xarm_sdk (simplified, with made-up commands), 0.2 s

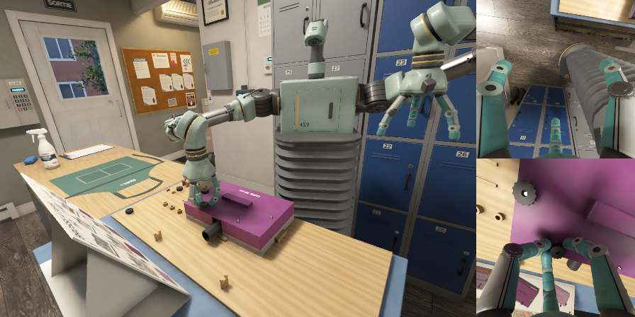R 456 -350 91, -1 0 -100, 56 83 0, 21, tips 0 -17 145, 17 13 147, -15 -9 139. L 344 224 287, 0 0 -100, 21 -98 0, 142, tips 0 82 147, 71 -41 147, -71 -41 147. Base. Camera 1006 -73 445, -91 -25 -34, -24 97 -7
right.set_servo_cartesian([456.1, -350.1, 91.0, -179.8, -0.3, 145.8])
right.set_gripper_position(128)
right.move_thumb(0.0, -17.2, 145.1)
right.move_index(17.1, 12.7, 146.8)
right.move_middle(-15.2, -8.9, 138.8)
left.set_servo_cartesian([343.7, 223.9, 287.3, -179.9, -0.1, 12.2])
left.set_gripper_position(850)
left.move_thumb(0.0, 82.0, 146.6)
left.move_index(71.1, -41.1, 146.5)
left.move_middle(-71.1, -41.0, 146.5)
base.move(0.0, 0.0, 0.0)

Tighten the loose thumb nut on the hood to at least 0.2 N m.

right.set_servo_cartesian([456.1, -349.5, 90.3, -179.8, -0.4, 146.0])
right.set_gripper_position(232)
right.move_thumb(0.0, -24.9, 145.8)
right.move_index(24.2, 15.4, 145.9)
right.move_middle(-28.2, 13.1, 146.8)
left.set_servo_cartesian([343.9, 224.1, 287.3, -179.9, -0.1, 12.2])
base.move(-0.1, 0.0, 0.0)
